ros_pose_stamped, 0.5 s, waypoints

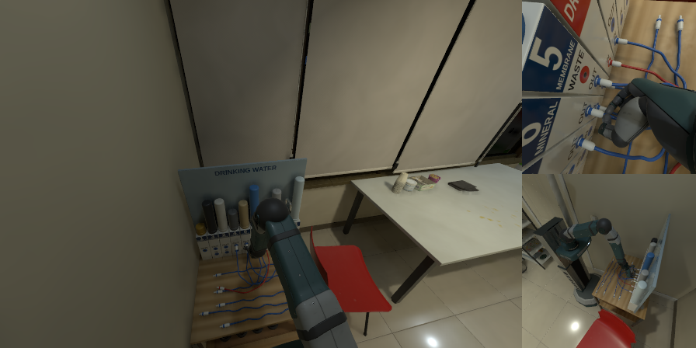R 630 122 880, 58 60 -54, -1 -66 -75, 0, tips 18 35 107, 19 50 108, 7 45 63. Camera 28 157 1775, 83 -16 -54, -19 -98 0
pose: {position: {x: 0.6304, y: 0.1224, z: 0.8803}, orientation: {x: -0.869, y: 0.131, z: -0.277, w: 0.389}}
gripper: {position: 0.0000}
thumb: {thumb_x: 0.0177, thumb_y: 0.0349, thumb_z: 0.1066}
index: {index_x: 0.0193, index_y: 0.0503, index_z: 0.1078}
middle: {middle_x: 0.0066, middle_y: 0.0447, middle_z: 0.0626}

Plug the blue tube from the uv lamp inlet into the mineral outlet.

pose: {position: {x: 0.6317, y: 0.1250, z: 0.8802}, orientation: {x: -0.868, y: 0.132, z: -0.277, w: 0.390}}
gripper: {position: 0.0020}
thumb: {thumb_x: 0.0176, thumb_y: 0.0346, thumb_z: 0.1064}
index: {index_x: 0.0174, index_y: 0.0613, index_z: 0.1079}
middle: {middle_x: 0.0066, middle_y: 0.0432, middle_z: 0.0732}
